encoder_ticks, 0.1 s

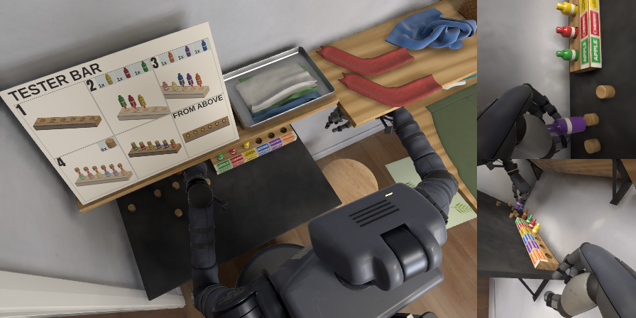R joints 1 52 6 81 118 -74 -73, 469 -386 73, 16 50 -85, 52 69 50, 10, tips 15 29 124, 15 65 125, 6 43 74, -10 40 66, -21 39 60. L joints 13 13 -16 121 6 -80 -37, 543 183 97, 44 41 -79, -69 73 0, 12, tips 15 -28 124, 15 -64 125, 6 -45 62, -11 -43 56, -22 -42 51. Torso joints 672. Base. Camera 98 219 1085, 38 -20 -90, -47 -88 0
2065,2643,2120,2967,3392,1203,1215,10,15,29,124,15,65,125,6,43,74,-10,40,66,-21,39,60,2201,2198,1861,3421,2117,1142,1630,12,15,-28,124,15,-64,125,6,-45,62,-11,-43,56,-22,-42,51,672,0,0,2048

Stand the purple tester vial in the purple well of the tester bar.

2065,2644,2121,2968,3392,1203,1216,10,15,29,124,15,64,125,6,44,74,-10,40,66,-21,39,60,2226,2193,1794,3417,2101,1131,1668,0,16,-38,121,17,-53,122,6,-45,62,-10,-43,56,-21,-41,51,671,0,0,2048
